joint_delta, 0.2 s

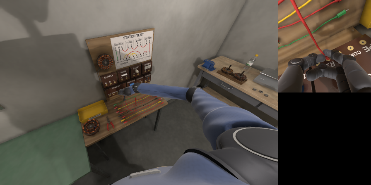R joints 51 37 -74 92 -26 -48 32, 936 -121 119, 70 13 -71, 20 91 36, 0, tips 0 -9 166, 15 4 173, -15 -25 119. Torso joints 933. Base. Head -20 45. Camera 131 -35 931, 66 -23 -71, -34 -94 0

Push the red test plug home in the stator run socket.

R502496501494504501498500t500513494i500483491m500500501 B500500500
